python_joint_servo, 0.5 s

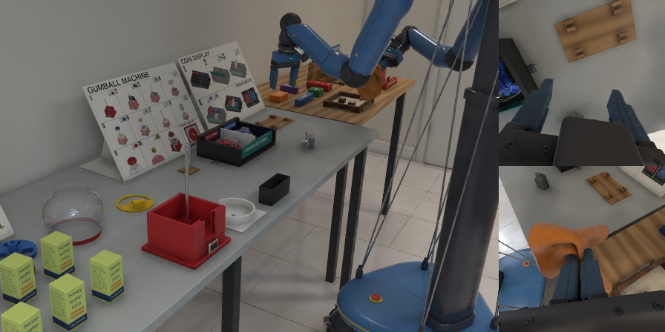R joints 10 19 82 54 -106 84, 537 -123 972, -3 79 -61, 99 12 10, 7. L joints 12 16 100 3 -109 -10, 541 301 965, 14 -2 -99, 1 -100 2, 74. Torso joints 752. Base. Camera -1175 1435 1508, 79 -47 -39, -49 -87 4
right.servo_j([0.179, 0.332, 1.424, 0.943, -1.858, 1.465])
right.gripper.move(0.007)
left.servo_j([0.205, 0.285, 1.745, 0.047, -1.897, -0.172])
left.gripper.move(0.074)
torso.move(0.752)
base.move(0.000, 0.000, 0.000)

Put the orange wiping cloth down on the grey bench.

right.servo_j([0.155, 0.328, 1.449, 0.930, -1.853, 1.423])
right.gripper.move(0.004)
left.servo_j([0.208, 0.286, 1.742, 0.052, -1.896, -0.171])
